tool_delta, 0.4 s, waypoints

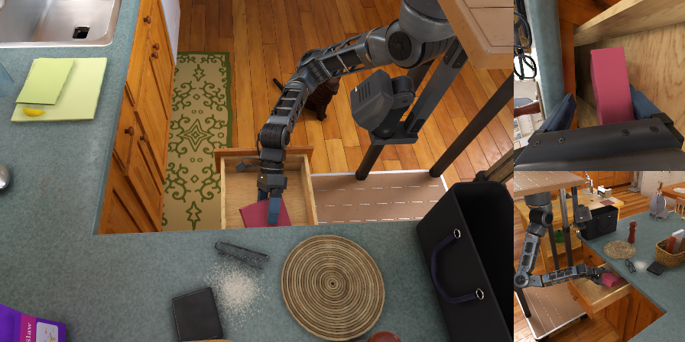R 56 923 418, -7 60 -80, -26 76 60, 90. Camera 1765, 3 85 52, 100 -3 0

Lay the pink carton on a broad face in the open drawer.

R501540499484500494504
